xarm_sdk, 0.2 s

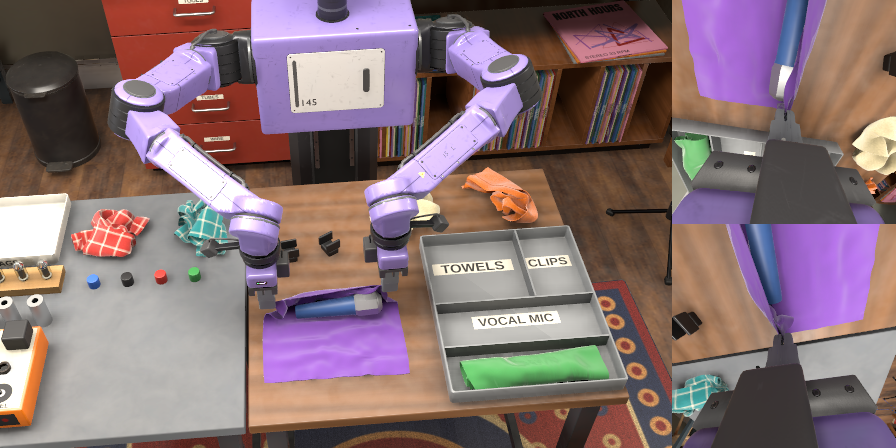R 569 -164 61, 0 0 -100, 100 -1 0, 2. L 557 59 70, -1 1 -100, -100 -1 1, 2. Base. Camera 1461 -80 1177, -69 4 -72, 8 100 -2
right.set_servo_cartesian([569.1, -163.7, 60.6, -179.8, 0.1, 89.3])
right.set_gripper_position(17)
left.set_servo_cartesian([557.1, 59.5, 69.8, 179.6, 0.5, -89.6])
left.set_gripper_position(20)
base.move(0.0, 0.0, 0.0)

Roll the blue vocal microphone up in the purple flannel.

right.set_servo_cartesian([584.2, -164.0, 51.2, -179.8, 0.1, 95.3])
right.set_gripper_position(27)
left.set_servo_cartesian([568.2, 59.5, 65.3, 179.6, 0.5, -95.1])
left.set_gripper_position(28)
base.move(0.1, 0.0, 0.0)
